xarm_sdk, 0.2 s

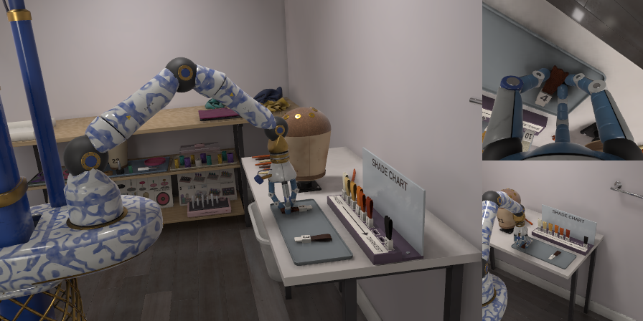R 615 80 21, 5 -5 -100, 15 99 -4, 21, tips 0 -31 148, 10 7 147, -11 6 147. Camera 229 -1185 578, 19 94 -29, 97 -22 -8
arm.set_servo_cartesian([614.9, 79.9, 21.0, -177.7, 3.3, 171.7])
arm.set_gripper_position(126)
arm.move_thumb(0.0, -31.1, 147.9)
arm.move_index(9.8, 7.2, 146.6)
arm.move_middle(-10.7, 6.0, 146.8)

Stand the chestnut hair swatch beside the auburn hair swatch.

arm.set_servo_cartesian([619.6, 70.7, 41.6, -178.9, 8.0, 167.4])
arm.set_gripper_position(36)
arm.move_thumb(0.0, -24.6, 146.3)
arm.move_index(10.3, 5.6, 146.6)
arm.move_middle(-9.7, 6.0, 146.7)
